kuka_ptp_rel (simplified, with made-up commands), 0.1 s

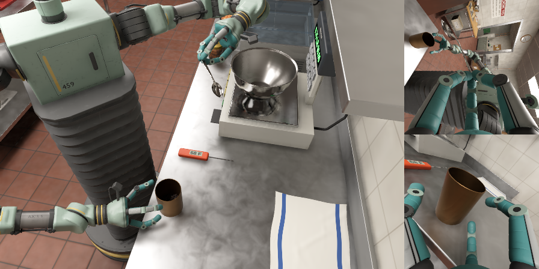R joints 51 37 -98 97 -120 -17 -88, 463 33 72, 33 93 -17, 94 -34 -1, 96, tips 0 -94 138, 33 19 147, -32 18 146. L joints 123 103 -103 119 -48 81 -63, 313 314 439, 23 -93 -27, 40 -17 90, 0, tips 0 9 146, 4 -4 145, -6 -3 146. Torso joints 497. Camera 896 -75 912, -55 36 -76, 55 84 0

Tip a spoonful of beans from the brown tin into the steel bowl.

R: PTP_REL {A1 -0.03, A2 -0.98, A3 0.18, A4 -0.87, A5 0.06, A6 0.21, A7 -0.07}
R: GRIP(98.9)
R: SET_thumb({thumb_x 0.0, thumb_y -1.9, thumb_z -0.9})
L: GRIP(16.4)
